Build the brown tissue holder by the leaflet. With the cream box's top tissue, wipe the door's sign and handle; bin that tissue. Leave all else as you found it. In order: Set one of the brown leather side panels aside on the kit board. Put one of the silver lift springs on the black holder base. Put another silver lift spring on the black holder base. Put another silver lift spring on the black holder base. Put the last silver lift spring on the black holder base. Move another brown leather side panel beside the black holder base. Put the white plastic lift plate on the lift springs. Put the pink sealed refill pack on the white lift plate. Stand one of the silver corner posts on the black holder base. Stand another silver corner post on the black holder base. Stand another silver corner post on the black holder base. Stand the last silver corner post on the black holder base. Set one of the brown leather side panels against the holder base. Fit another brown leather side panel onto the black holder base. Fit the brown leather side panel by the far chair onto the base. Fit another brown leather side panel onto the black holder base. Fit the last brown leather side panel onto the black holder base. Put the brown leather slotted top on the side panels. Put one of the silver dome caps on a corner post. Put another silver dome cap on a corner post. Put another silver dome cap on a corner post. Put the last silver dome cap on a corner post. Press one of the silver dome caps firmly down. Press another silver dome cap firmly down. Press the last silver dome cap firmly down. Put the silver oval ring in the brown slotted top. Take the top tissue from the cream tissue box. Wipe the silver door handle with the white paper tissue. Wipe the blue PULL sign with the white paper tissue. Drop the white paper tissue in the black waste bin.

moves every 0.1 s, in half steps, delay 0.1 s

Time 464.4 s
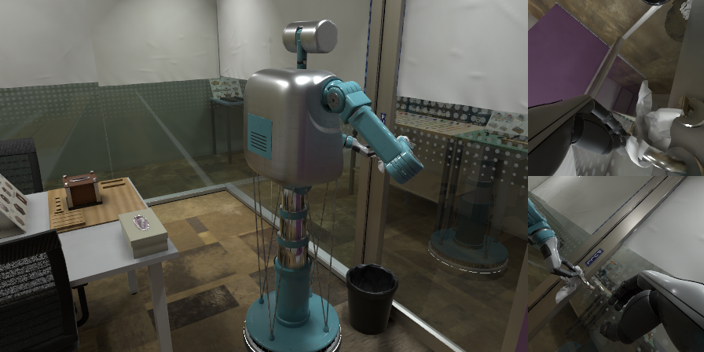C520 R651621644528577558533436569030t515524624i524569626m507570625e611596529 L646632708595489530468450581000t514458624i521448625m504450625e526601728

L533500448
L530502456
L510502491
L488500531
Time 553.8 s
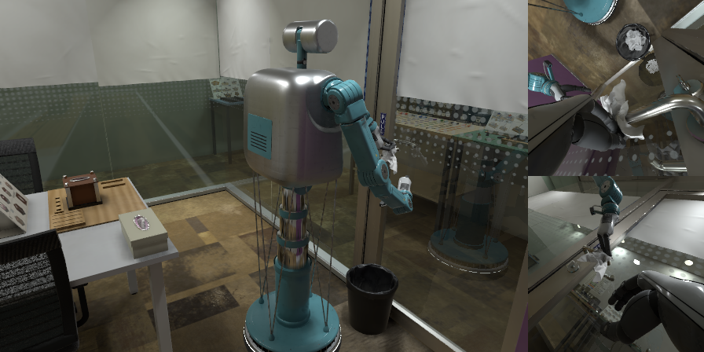C520 R664667657537550578522413545030t515524624i524569626m507570625e602618574 L659626701590527534503419558000t513458625i521451625m505450626e565555727

L476504543
L467506560
L467506562
L467506560
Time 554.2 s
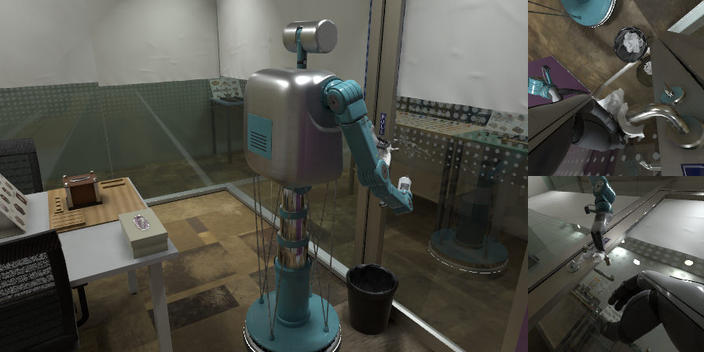C520 R664667657537550578522413545030t515524624i524569626m507570625e602618574 L654626710590527533502419558000t513458625i521451625m504450626e560554732

L469506560
L469506560
L473506552
L493508514
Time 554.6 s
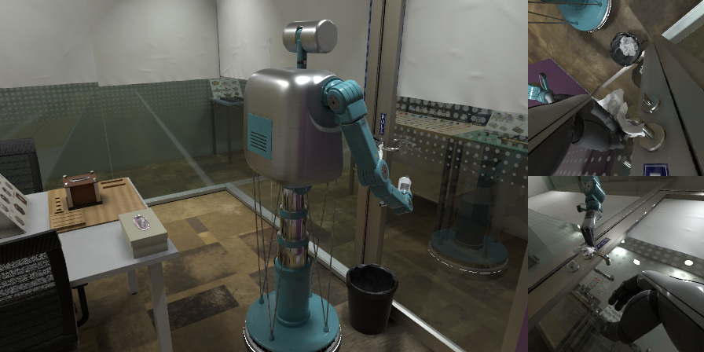C520 R664667657537550578522413545030t515524624i524569626m507570625e602618574 L647626722590527533502419559000t513458625i521451625m504450626e551551739

L515508475
L528506454m500506497
L526506457
L505506490
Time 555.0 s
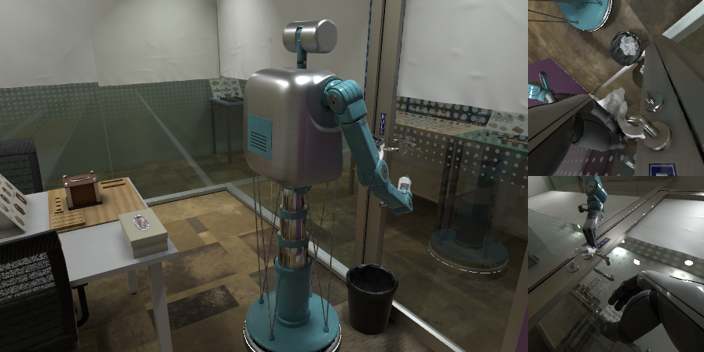C520 R664667657537550578522413545030t515524624i524569626m507570625e602618574 L651626717590527534503419558000t513458625i521451625m504451626e554552737

L483506527
L473506550
L475506547
L495506512
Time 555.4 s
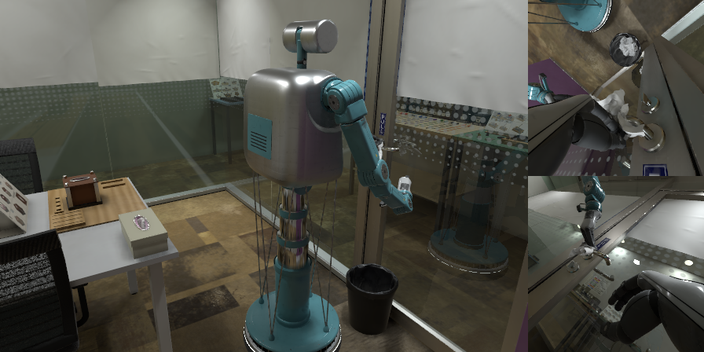C520 R664667657537550578522413545030t515524624i524569626m507570625e602618574 L647626722590527533503419558000t513458625i521451625m504450626e551551739

L515506475
L527506452
L526506455
L505506490
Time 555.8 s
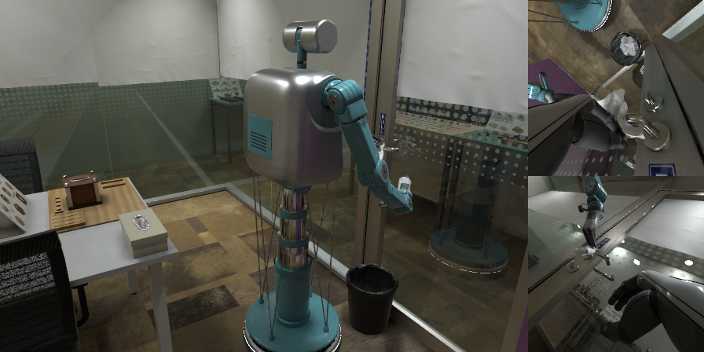C520 R664667657537550578522413545030t515524624i524569626m507570625e602618574 L651626715590527534503419558000t513458625i521451625m504451626e555552736

L486506529
L473506550
L474506545
L496506508
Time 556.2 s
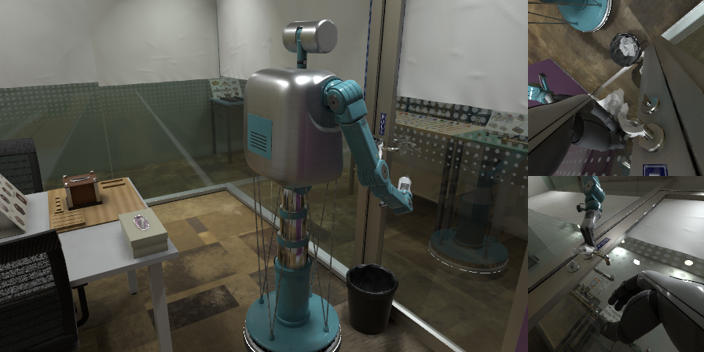C520 R664667657537550578522413545030t515524624i524569626m507570625e602618574 L648626721590527534503419558000t513458625i521451625m504450626e552551738

L520506469
L533506442
L537506438
L535506438
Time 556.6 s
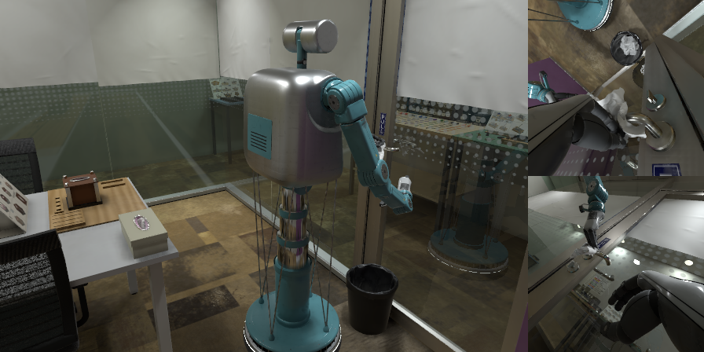C520 R664667657537550578522413545030t515524624i524569626m507570625e602618574 L652626713590527534503419558000t513458625i521451625m504451626e557553735

L531506444
L520506463
hold
hold
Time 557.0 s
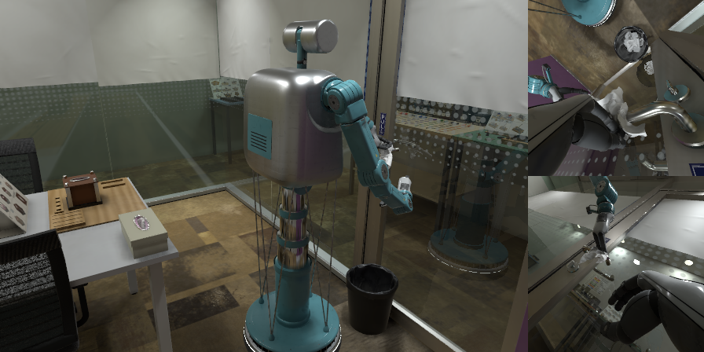C520 R664667657537550578522413545030t515524624i524569626m507570625e602618574 L657626706590527534503419558000t513458625i521451625m504450626e562554730

hold
hold
hold
hold
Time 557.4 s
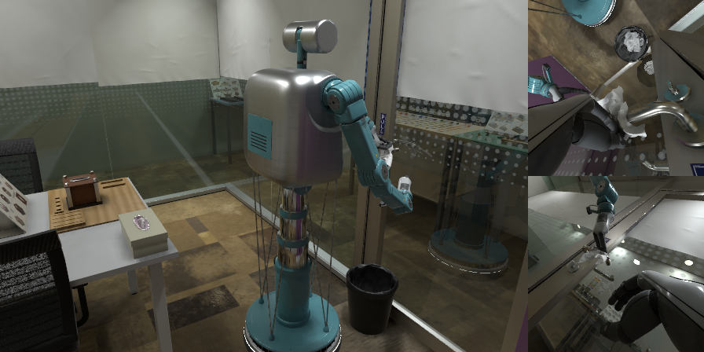C520 R664667657537550578522413545030t515524624i524569626m507570625e602618574 L657626706590527534503419558000t513458625i521451625m504450626e562554730

hold
hold
hold
hold
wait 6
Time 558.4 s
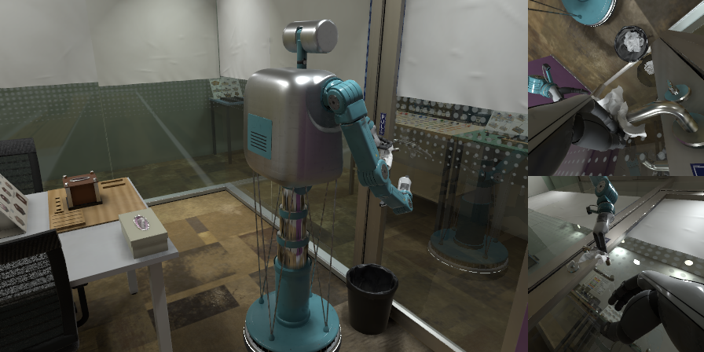C520 R664667657537550578522413545030t515524624i524569626m507570625e602618574 L657626706590527534503419558000t513458625i521451625m504450626e562554730

hold
hold
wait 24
L500500500496496502500
L500494500488490505500
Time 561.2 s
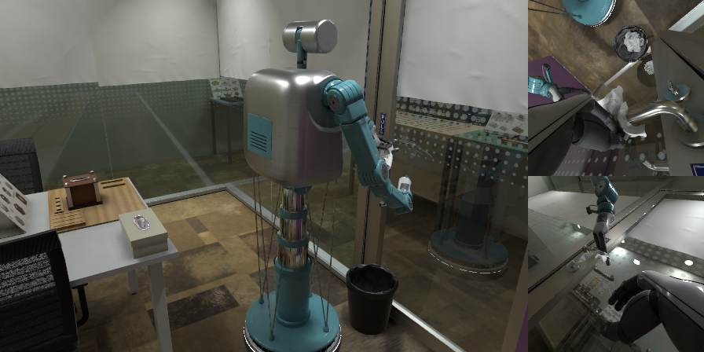C520 R664667657537550578522413545030t515524624i524569626m507570625e602618574 L656626706590528534502419559000t513458625i521451625m504450626e562554730

L502494502478484507500e506482496
L506494506470478510500t503487496i500506498m501505497
L506498506465472512500t503490497i500504499m501504498
L506498508463470514500
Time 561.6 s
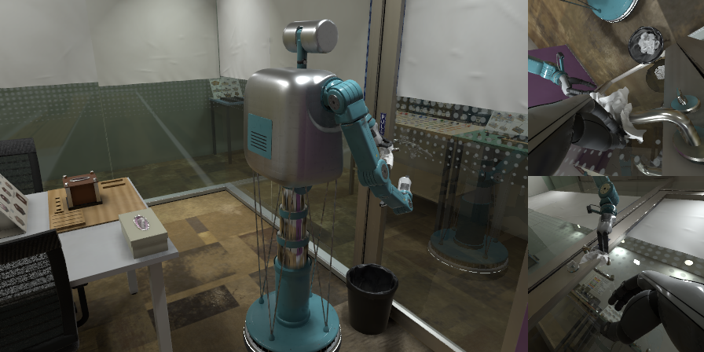C520 R664667657537550578522413545030t515524624i524569626m507570625e602618574 L657625707581541541497433574000t513458625i522451625m504450626e563550729

L508500508461470514500m500504498
L508500506459470514500
L506504506459470514500
L506504506461470514500
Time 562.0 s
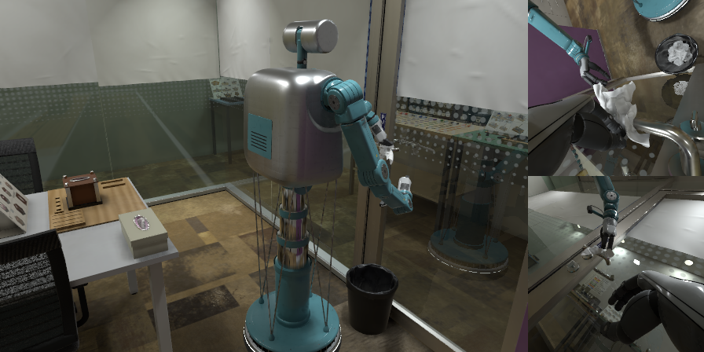C520 R664667657537550578522413545030t515524624i524569626m507570625e602618574 L658626708569559542487453587000t513459625i522451625m504450626e564550728

L506504506461470514500
L506504506461470514500
L504506506461470514500
L504506506461470514500
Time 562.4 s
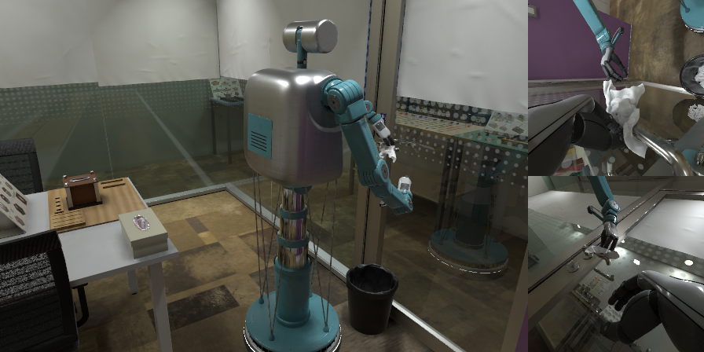C520 R664667657537550578522413545030t515524624i524569626m507570625e602618574 L658628709550579535468480593000t513458625i522450625m504450626e564558728

L504504504465472514500
L504504504469476512500
L500506502476484507500
L496508500486490505500
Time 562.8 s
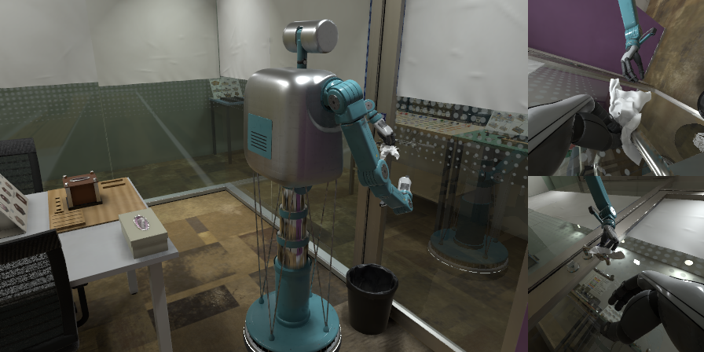C520 R664667657537550578522413545030t515524624i524569626m507570625e602618574 L659629710539589524454497589000t513458625i522450625m504450626e564562726

L496504498494494502500
hold
Lt502489497i499505498m500505498
Lt502487496i499506497m500505497
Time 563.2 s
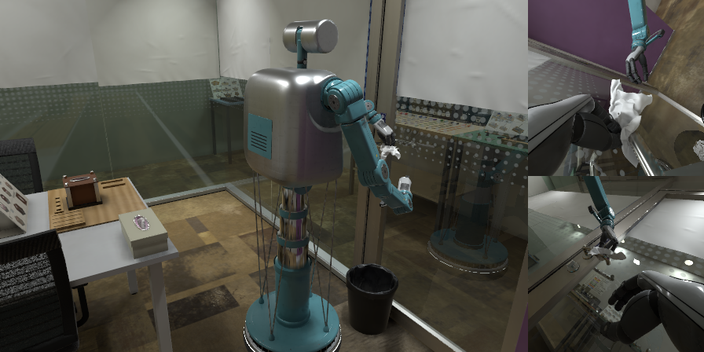C520 R664667657537550578522413545030t515524624i524569626m507570625e602618574 L658630709536591521451500587000t513458625i522450625m504450626e564563727

L500502500
Lt503488496
Lt502491497i499505498m501504498
Lt502490497i499506498m501505498
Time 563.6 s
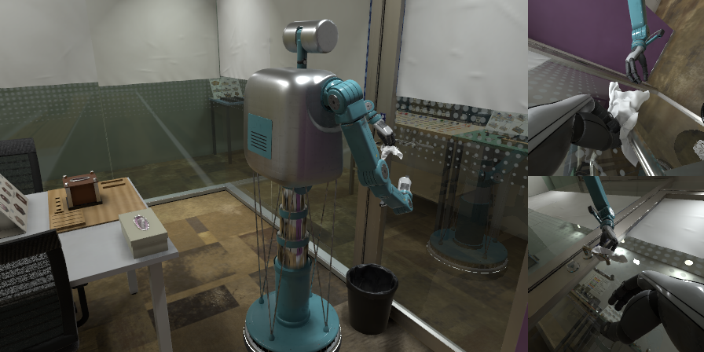C520 R664667657537550578522413545030t515524624i524569626m507570625e602618574 L658630709537591521451500587000t513458625i521449625m503450626e564563726

hold
Lt502491497m501504498
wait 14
L498500500
L496502498
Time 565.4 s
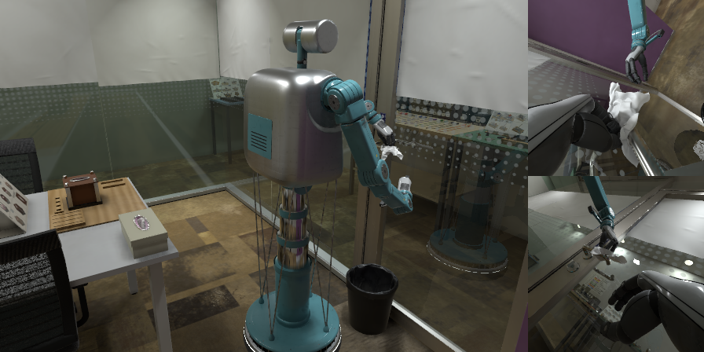C520 R664667657537550578522413545030t515524624i524569626m507570625e602618574 L658630709537591521451500587000t513458625i521450625m504450626e564563726

Lt502490497m500504498
Lt503488497i499506498m500505498
Lt503487496i499507497
Lt503485495i499508497m501506497
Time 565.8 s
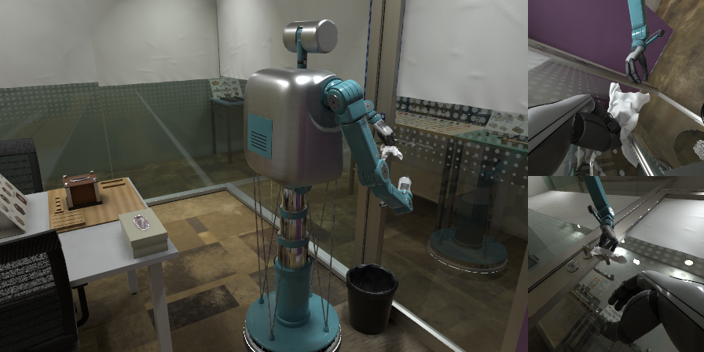C520 R664667657537550578522413545030t515524624i524569626m507570625e602618574 L658630709537591521451500587000t513458625i521450625m503450626e563563727

Lt503484495i499509497
hold
Lt503483494i499510496
Lt503481494i499511496m501508497
hold
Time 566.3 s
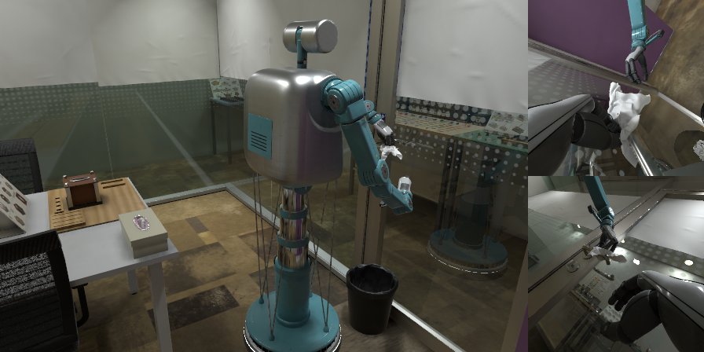C520 R664667657537550578522413545030t515524624i524569626m507570625e602618574 L658630709537591521451500587000t513458625i521450625m504450626e563563727

Lm500508496
hold
hold
hold
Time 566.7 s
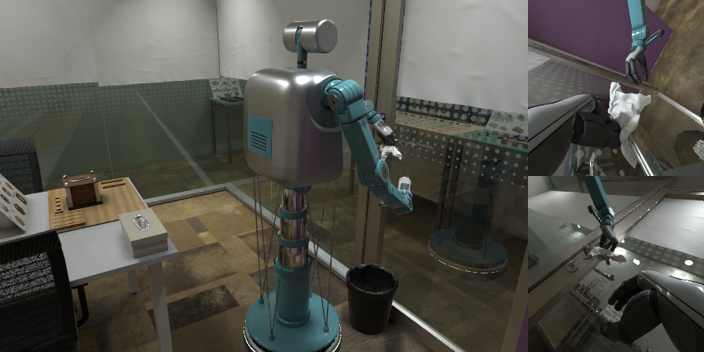C520 R664667657537550578522413545030t515524624i524569626m507570625e602618574 L658630709537591521451500587000t513458626i521451625m503451627e563563727

hold
L487502517
L478502535e479496523
L471502548e473498527
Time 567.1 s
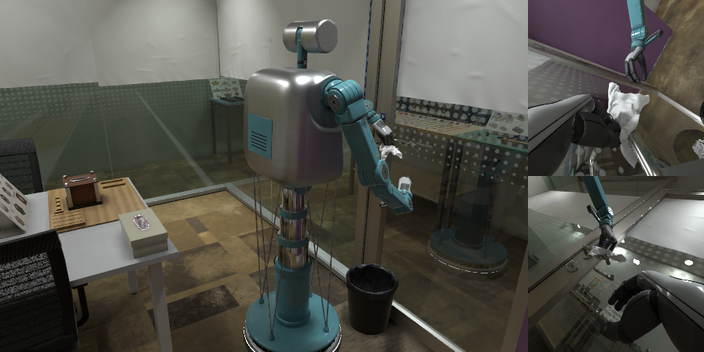C520 R664667657537550578522413545030t515524624i524569626m507570625e602618574 L656630711537591521451500587000t513458626i521451625m503451627e563563728

L471502548e471502526
L470502546e473504524
L476504537e477502517
L494504506
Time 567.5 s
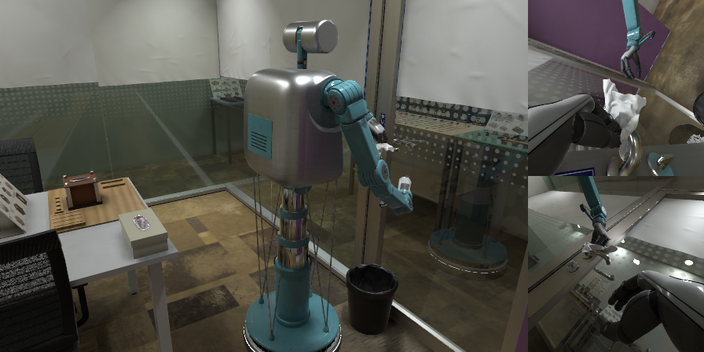C520 R664667657537550578522413545030t515524624i524569626m507570625e602618574 L651630721537591521451500587000t513458626i521451625m503451627e557563733

L513504473
L523502453
L525502449
L525502449
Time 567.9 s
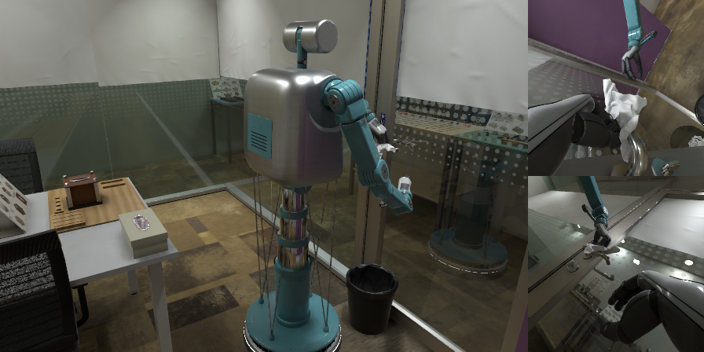C520 R664667657537550578522413545030t515524624i524569626m507570625e602618574 L655630715537591521451500587000t513458626i521451625m503451627e560563730

L525502449
L523502451
L520502457e525496477
L503502488e506496496
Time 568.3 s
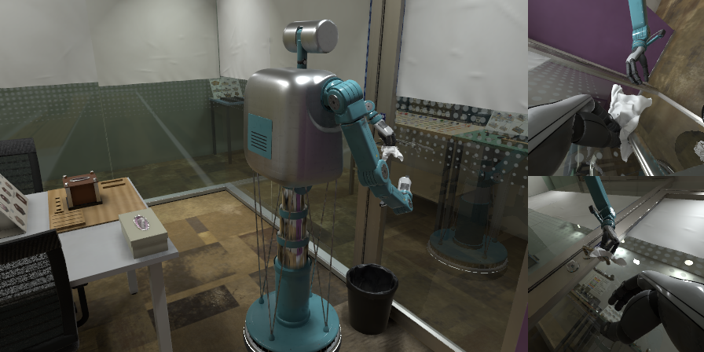C520 R664667657537550578522413545030t515524624i524569626m507570625e602618574 L660630706536591521451500587000t513458626i521451625m503451627e565563725

L485504521e487498515
L472504544
L471502548
L471504548
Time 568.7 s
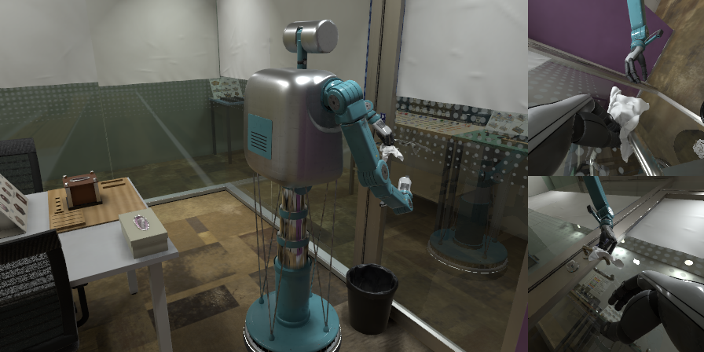C520 R664667657537550578522413545030t515524624i524569626m507570625e602618574 L656630712537591521451500587000t513458626i521451625m503451627e563563728

L470504546
L470502546
L474502537
L492504506
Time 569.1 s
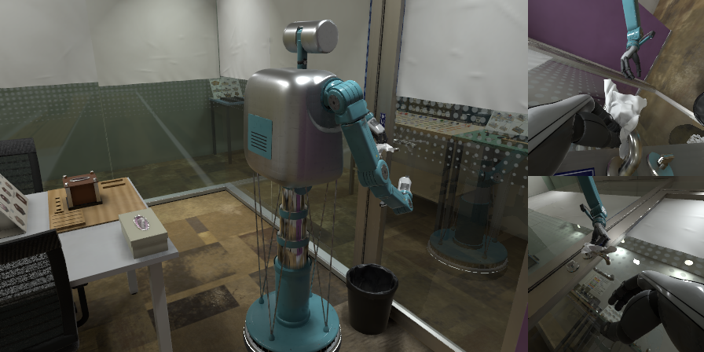C520 R664667657537550578522413545030t515524624i524569626m507570625e602618574 L650630722537591521451500587000t513458626i521451625m503451627e556564734

L513504473e517496487
L523504453e527494478
L525502449e529496476
L525502449e529498474
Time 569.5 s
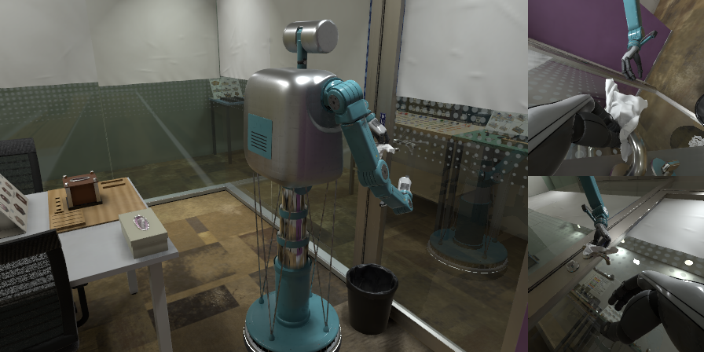C520 R664667657537550578522413545030t515524624i524569626m507570625e602618574 L654630716537591521451500587000t513458626i521451625m503451627e559563732

L525502449e529498472
L525502449e528500470
L520504457e523500475
L503504490e506500494
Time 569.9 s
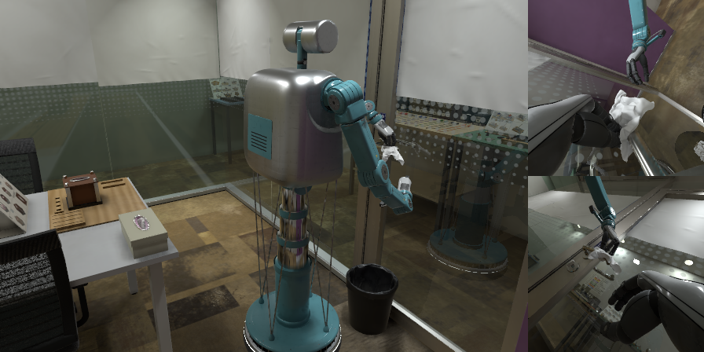C520 R664667657537550578522413545030t515524624i524569626m507570625e602618574 L660630706537591521451500587000t513458626i521451625m503451627e566563725

L483502523
L472502542
L470502546
L471504548
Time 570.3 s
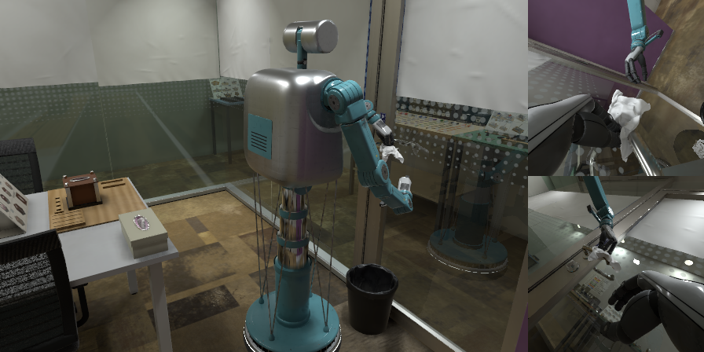C520 R664667657537550578522413545030t515524624i524569626m507570625e602618574 L656630711537591521451500587000t513458626i521451625m503451627e563563728

L470504546
L470504546
L476504539
L492504506
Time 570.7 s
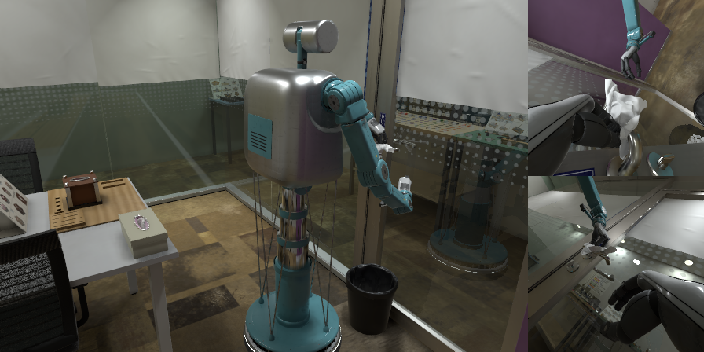C520 R664667657537550578522413545030t515524624i524569626m507570625e602618574 L651630721537591521451500587000t513458626i521451625m503451627e557564733

L513502473e515494489
L523502453e527492478
L525502449e529494476
L525502449e529498474
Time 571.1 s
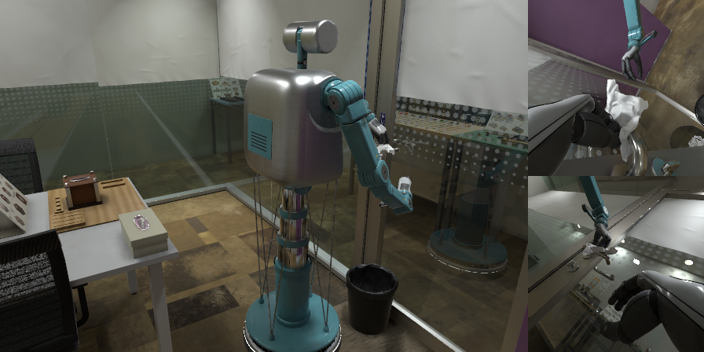C520 R664667657537550578522413545030t515524624i524569626m507570625e602619574 L654630716537591521451500587000t513458626i521451625m503451627e559563732

L525504451e529500472
L525502451e526500471
L520502457e523500475
L503502488e506500494
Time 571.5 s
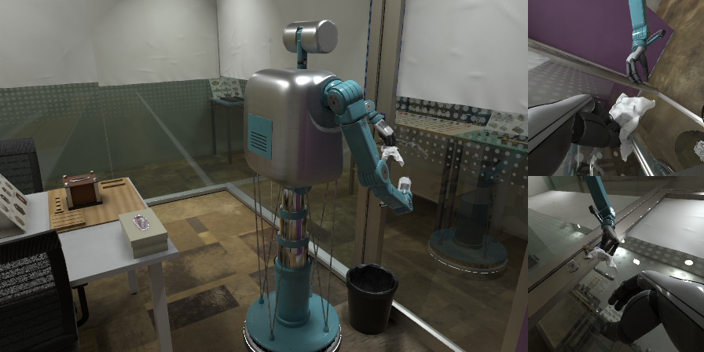C520 R664667657537550578522413545030t515524624i524569626m507570625e602618574 L660630706537591521451500587000t513458626i521451625m503451627e565563725

L483504523e485500517
L472504542
L470502546
L470504546
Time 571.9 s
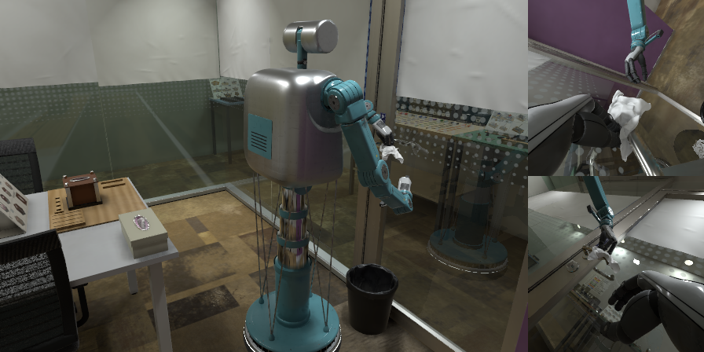C520 R664667657537550578522413545030t515524624i524569626m507570625e602618574 L656630711537591521451500587000t513458626i521451625m503451627e563563728

L470504546
L470504546
L472502542
L481502525
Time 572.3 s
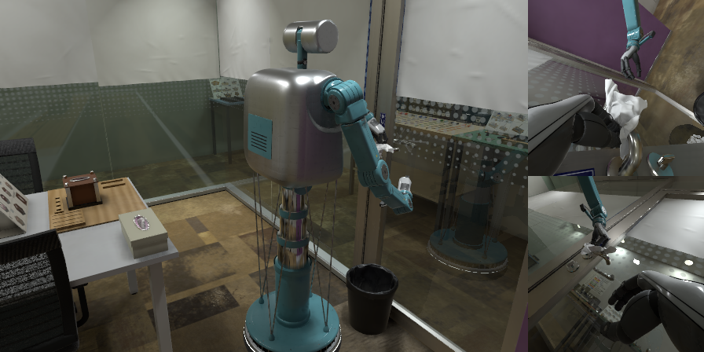C520 R664667657537550578522413545030t515524624i524569626m507570625e602618574 L651630721537591521451500587000t513458626i521451625m503451627e557564733

L492504508
hold
hold
hold
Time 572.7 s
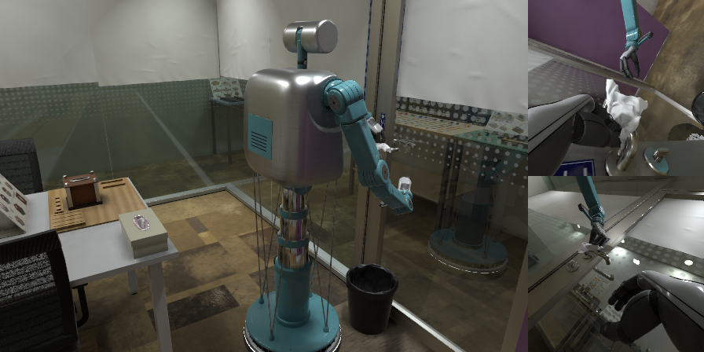C520 R664667657537550578522413545030t515524624i524569626m507570625e602618574 L650630723537591521451500587000t513457625i521451625m503451627e555564734

hold
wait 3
L503504490
L511504477e515494489
L516504465e521494485
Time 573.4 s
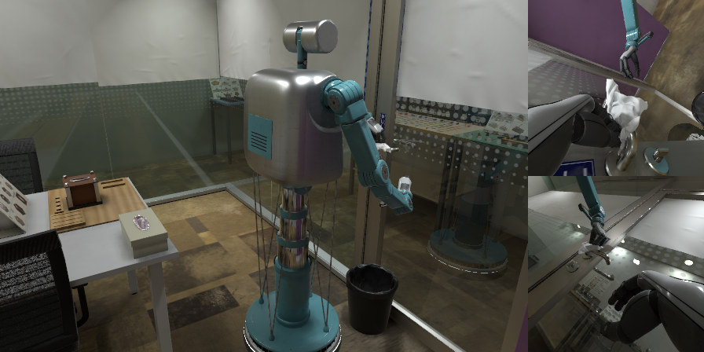C520 R664667657537550578522413545030t515524624i524569626m507570625e602618574 L651630722537591521451500587000t513457626i521451625m503451626e556563733

L516504467e517498485
L503502490e504500496
L487502515e488502509
L480502529e481502515
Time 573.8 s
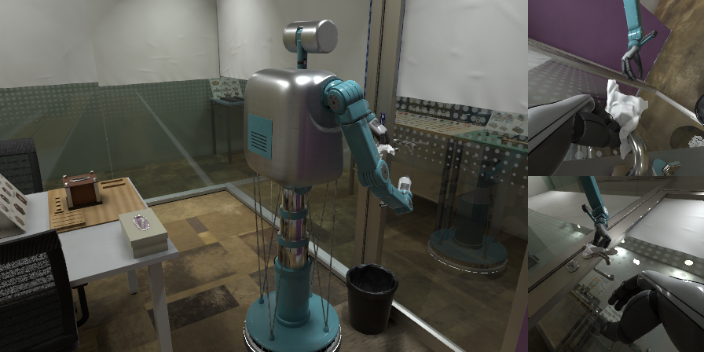C520 R664667657537550578522413545030t515524624i524569626m507570625e602618574 L653630717537591521451500587000t513457625i521451625m503451626e559563732

L482504529e483502513
L494504504
L507504480
L516502465
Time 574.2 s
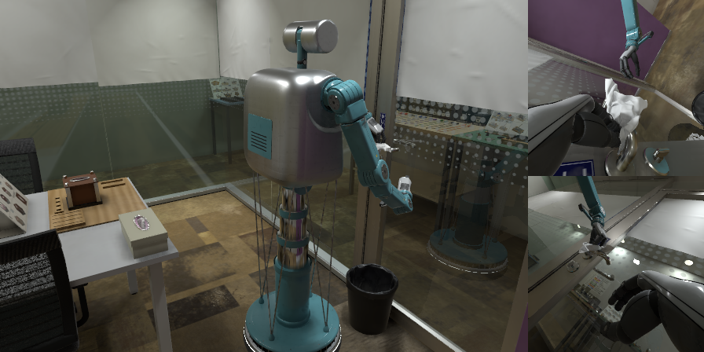C520 R664667657537550578522413545030t515524624i524569626m507570625e602618574 L651630721537591521451500587000t513457626i521451625m503451626e557563733

L514502467
L503502490
L489504513
L481504527
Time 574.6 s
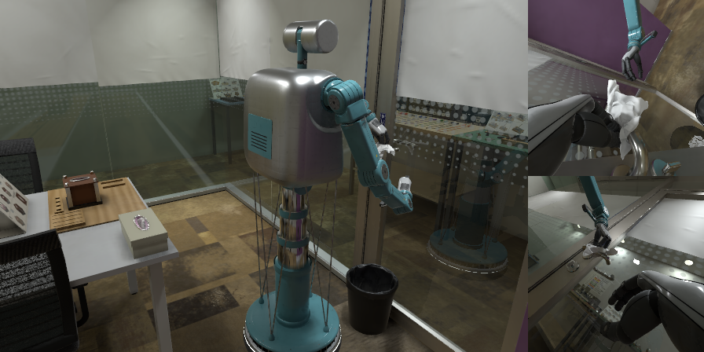C520 R664667657537550578522413545030t515524624i524569626m507570625e602618574 L653630717537591521451500587000t513457625i521451625m503451626e559563732

L481504527
L489504515
L494504504
hold
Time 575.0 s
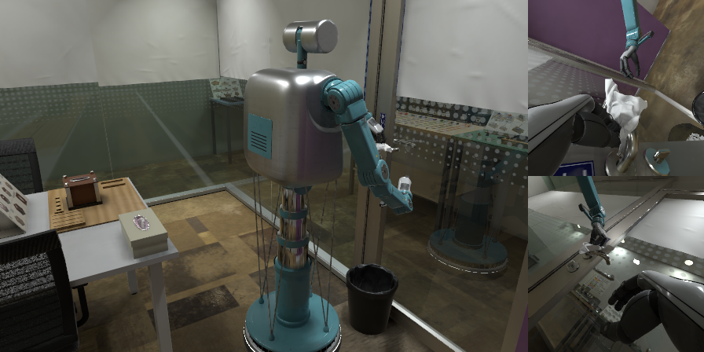C520 R664667657537550578522413545030t515524624i524569626m507570625e602618574 L650630722537591521451500587000t513457625i521451625m503451626e556564734

hold
hold
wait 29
R498484500499504514500 L502488498504502498500
R494468498496508530500 L504470496508506494500
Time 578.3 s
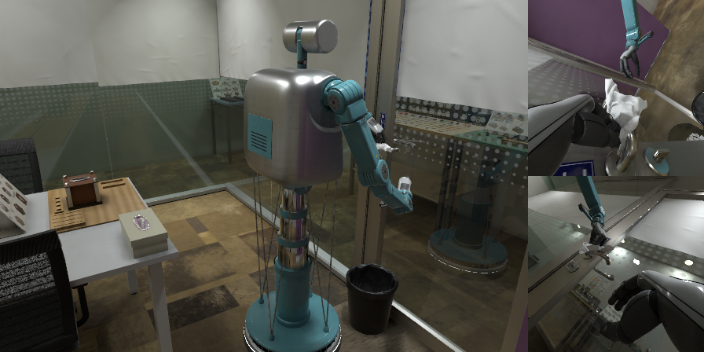C520 R664666657536552578525415545030t515524624i524569626m507570625e601619572 L650629722537590522451499587000t513457626i521451625m503451626e556563734

R490452497494510542500 L502446494513510487500e485460519
R490444497495512550500 L494436496519512481500t504484495i499509497m502506497e475450527
R490442499495512554500 L490450501527518474500t503488496i499507497m502505497e469454528
R490440501495512554500 L488470503532522470500t503489497i499506498m501505498e465472526
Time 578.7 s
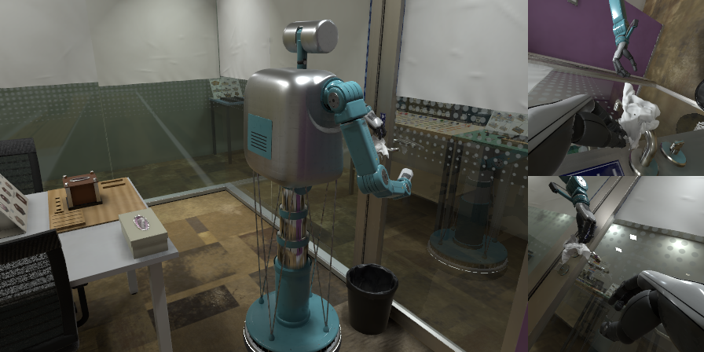C520 R661655656521565573557431545030t515524624i524569626m507570625e598617556 L650618722551581530459493591000t513458626i522451625m504451627e551554739

R488442499495512556500 L490486505536524468500
R490444499495512556500 L490492505536524468500
R494446502493512554500 L490494505538524466500
R496448508493512554500 L490498505538524466500
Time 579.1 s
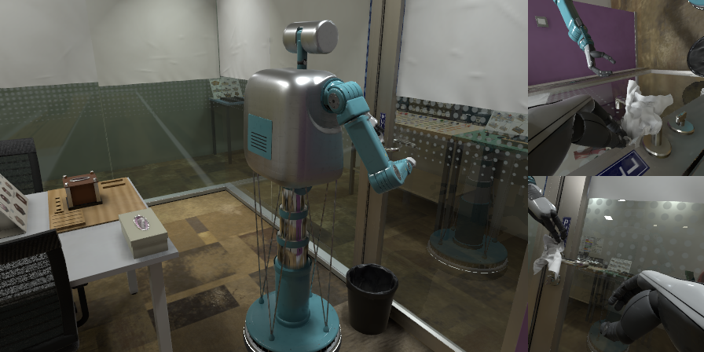C520 R659645656502572569581458542030t515524624i524569626m507570625e604613549 L649615723571560537470478593000t513458626i521451625m503451627e546552742

R501452514493512556500 L490498505536526466500
R505456520493512556500 L490498505536526468500
R512458529493512554500 L490498507538524466500
R516462535493512554500 L493498510538524466500
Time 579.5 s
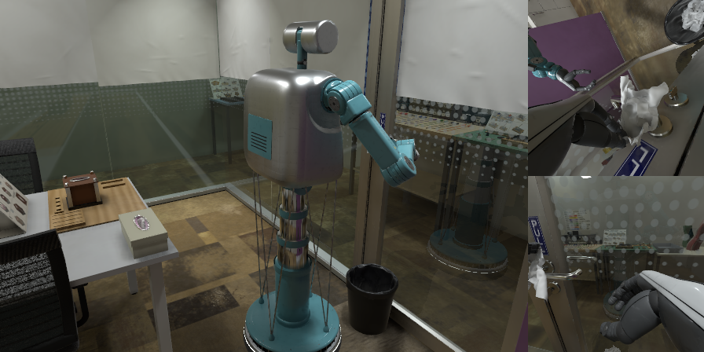C520 R658634660475570567594501533030t515524624i524569626m507570625e618606553 L648613724591526534480457588000t512458626i521451625m503451627e537560746

R518466541493512556500 L493498510538524466500t503488496i499506497
R522468545493512556500e544472570 L497496510536524466500t503488497
R522468545493512554500 L499500512531520472500
R521468545493512554500 L505498516523516479500
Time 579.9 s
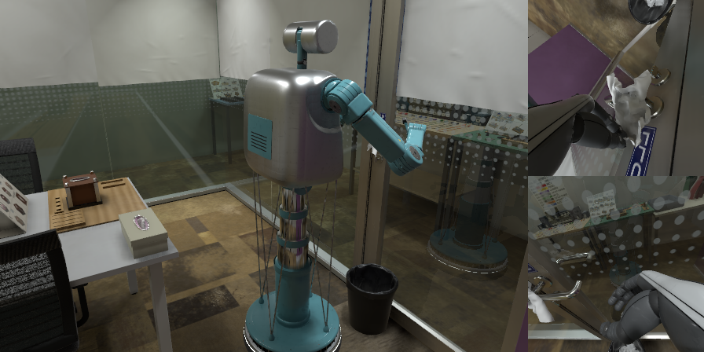C520 R662626669454559566588541524030t515524624i524569626m507570625e627601568 L647611726598497521482440578000t512458626i521452625m503451627e532567746

R521470545495512554500 L513498517513508487500
R520470543495512550500 L519500521506502494500
R516476535494510542500 L523500521
R510482528496508532500 L521500521
